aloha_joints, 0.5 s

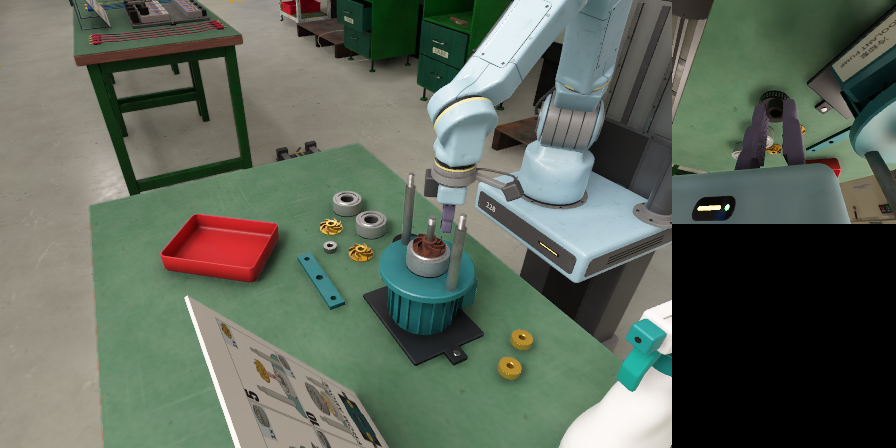R joints -39 25 -27 115 3 51 25, 476 139 915, -1 0 -100, 59 81 0, 16. Torso joints 452. Camera 901 626 1364, -33 -74 -58, -90 43 -2
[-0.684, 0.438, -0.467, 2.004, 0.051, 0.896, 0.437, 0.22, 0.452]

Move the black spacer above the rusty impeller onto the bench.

[-0.612, 0.571, -0.383, 2.085, 0.230, 0.654, 0.298, 0.00, 0.452]
